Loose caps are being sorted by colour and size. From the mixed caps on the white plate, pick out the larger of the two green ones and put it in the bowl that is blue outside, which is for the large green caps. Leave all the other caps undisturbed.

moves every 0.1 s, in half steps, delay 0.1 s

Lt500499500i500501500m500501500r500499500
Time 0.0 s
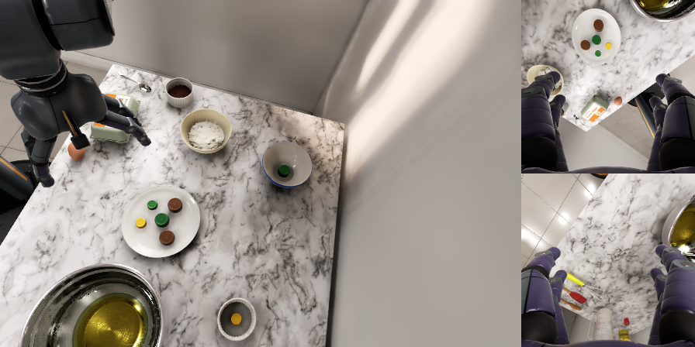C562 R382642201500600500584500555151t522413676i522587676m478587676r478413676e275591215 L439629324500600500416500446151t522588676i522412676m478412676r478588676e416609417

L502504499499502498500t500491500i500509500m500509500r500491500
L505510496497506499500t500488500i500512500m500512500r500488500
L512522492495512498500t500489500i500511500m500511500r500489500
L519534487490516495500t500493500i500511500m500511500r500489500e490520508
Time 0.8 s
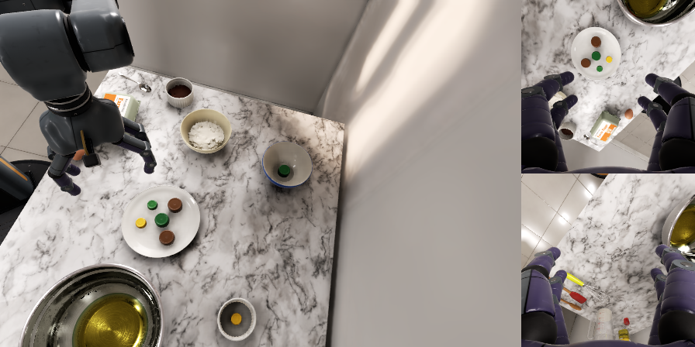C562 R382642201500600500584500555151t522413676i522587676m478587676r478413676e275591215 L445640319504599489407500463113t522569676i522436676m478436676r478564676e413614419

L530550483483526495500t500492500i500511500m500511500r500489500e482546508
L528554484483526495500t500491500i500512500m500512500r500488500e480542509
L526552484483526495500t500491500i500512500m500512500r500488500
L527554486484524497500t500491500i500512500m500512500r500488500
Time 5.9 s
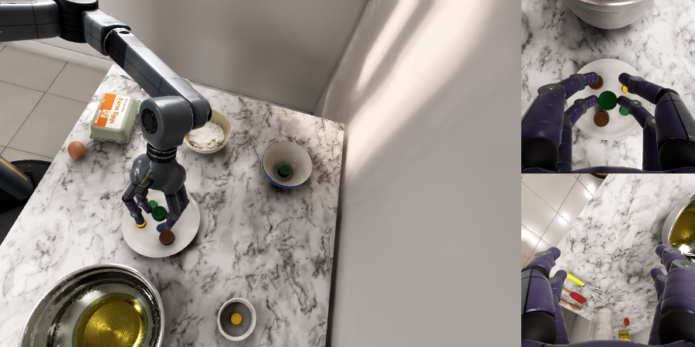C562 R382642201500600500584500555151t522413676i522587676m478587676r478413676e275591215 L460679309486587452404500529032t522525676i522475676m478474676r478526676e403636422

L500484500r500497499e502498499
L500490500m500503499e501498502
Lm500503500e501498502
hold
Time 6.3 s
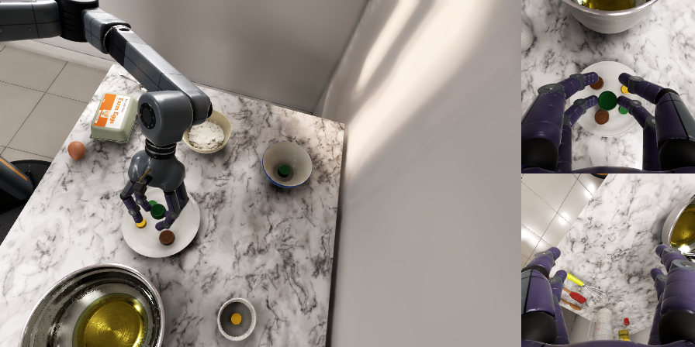C562 R382642201500600500584500555151t522413676i522587676m478587676r478413676e275591215 L460676309485587452404500529032t522525676i522475676m478474676r478526676e404635422

hold
hold
L516490509498492501500m500504499
L536480517498482501500
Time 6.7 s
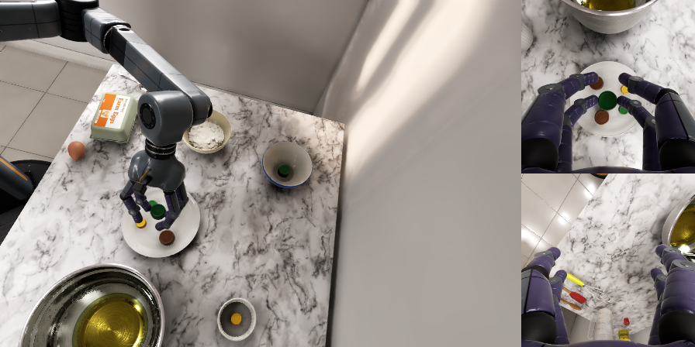C562 R382642201500600500584500555151t522413676i522587676m478587676r478413676e275591215 L460676309486587452404500529032t522525676i522475676m478474676r478526676e404635422

L564474531500470500500
L589472543500458500500
L603476551500452500500
L608482556502450499500
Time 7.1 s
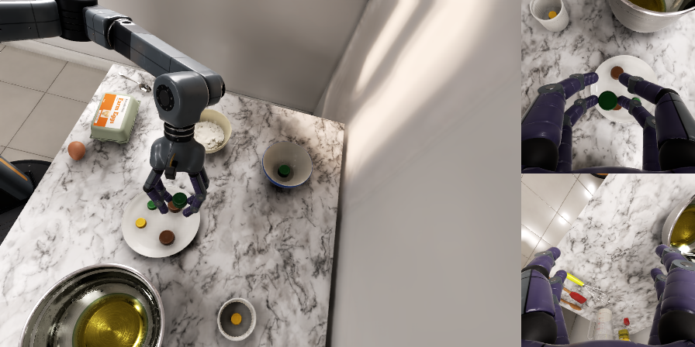C562 R382642201500600500584500555151t522413676i522587676m478587676r478413676e275591215 L477671316498586449400499503032t522525676i522475676m478474676r478526676e403636422

L611488557502448499500e511486496
L612490554499448498500r500496500e515480495
L612494554501450497500m500504498
L611498557501448497500r500496499
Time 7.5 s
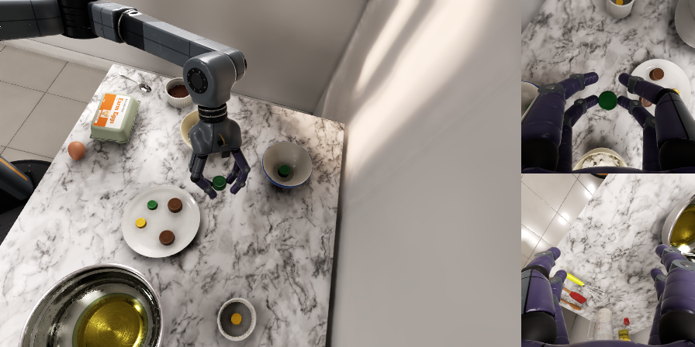C562 R382642201500600500584500555151t522413676i522587676m478587676r478413676e275591215 L502668328516586452406499466032t522525676i522475676m478474676r478526676e406633421

L611500557501448497500
L611504557501448497500m500504499
L611508557501448497500
L608512556501450497500
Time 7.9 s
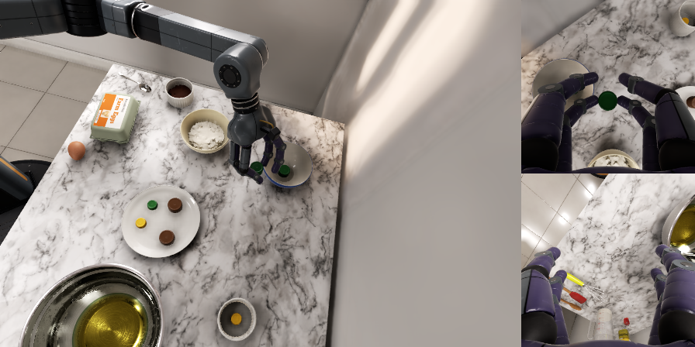C562 R382642201500600500584500555151t522413676i522587676m478587676r478413676e275591215 L526669341532587462425499433032t522525676i522475676m478474675r478526676e412627417

L596514549501456497500
L580518542501462497500
L557516531501470497500
L536512519501482497500m500505500
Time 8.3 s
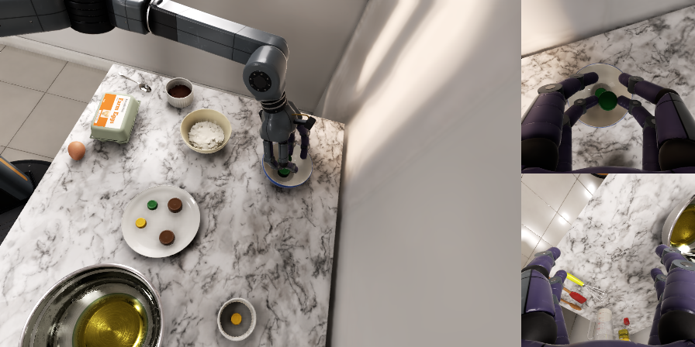C562 R382642201500600500584500555151t522413676i522587676m478587676r478413676e275591215 L546672352542587474449499414032t522525676i522475676m478474675r478526676e420617410

L517508507501492497500
L505502502
hold
Lr500495498
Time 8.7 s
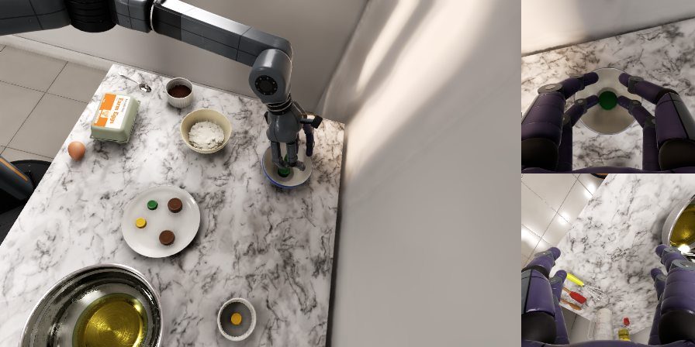C562 R382642201500600500584500555151t522413676i522587676m478587676r478413676e275591215 L550674353544587477454499411032t522525676i522475676m478474676r478526676e422613408

hold
L499502498m500505498
L497508499502500499500
L496518499
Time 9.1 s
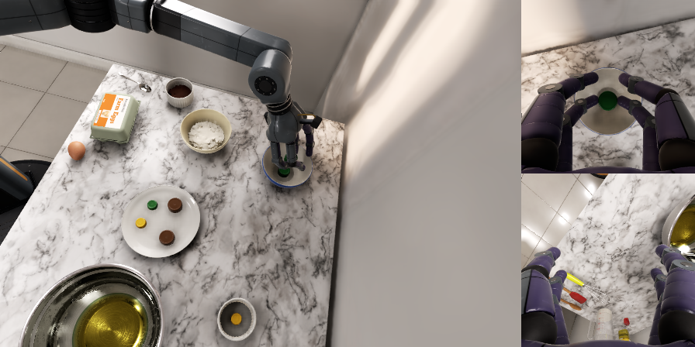C562 R382642201500600500584500555151t522413676i522587676m478587676r478413676e275591215 L550674353545586477454500411032t522525676i522475676m478474676r478526676e422614408

L496528499
L497536499r500495499
L500538500
L498538501
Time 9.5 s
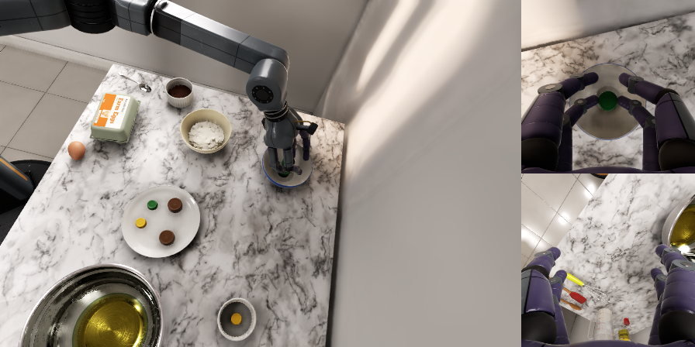C562 R382642201500600500584500555151t522413676i522587676m478587676r478413676e275591215 L549681353545587477454500411032t522525676i522475676m478475676r478526676e422614408

L498534501
L500526500e503486497
L500518500e503486497
L498514501e503496497
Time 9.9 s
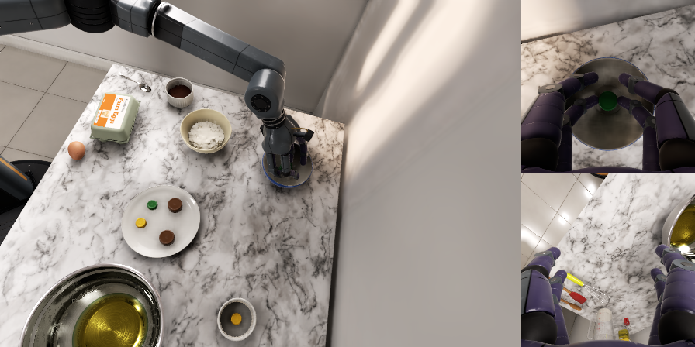C562 R382642201500600500584500555151t522413676i522587676m478587676r478413676e275591215 L549687353545587477454500411032t522525676i522475676m478475676r478526676e422613407

L500508500e503504497
Le500500500
Lr500494499
Lm500504499
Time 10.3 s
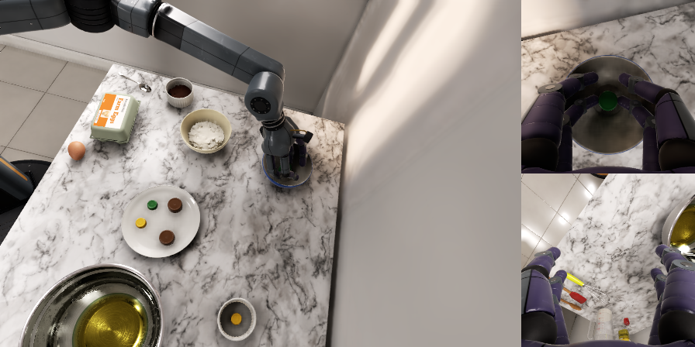C562 R382642201500600500584500555151t522413676i522587676m478587676r478413676e275591215 L549689353545587477454500411032t522525676i522475676m478475676r478526676e423612406

L499500498
hold
hold
Lt500504500i500495500m500500499r500499499
Lt500506500i500494500m500497499r500502499
